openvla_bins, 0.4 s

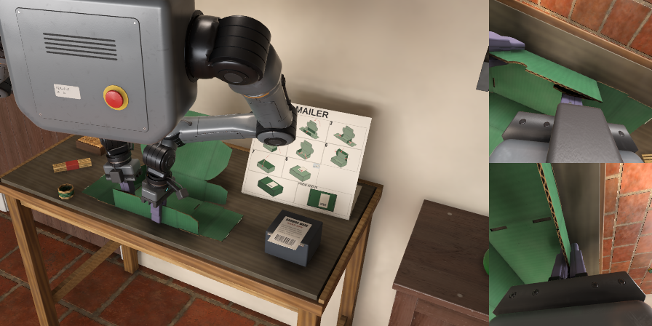R -245 151 1458, -11 81 57, -45 47 -76, 7. L -338 105 1522, 14 88 45, -95 -1 32, 0. Base. Camera 927, 2 -85 -52

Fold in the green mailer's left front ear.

128 128 128 128 128 128 2 99 108 155 128 128 128 0 128 128 128
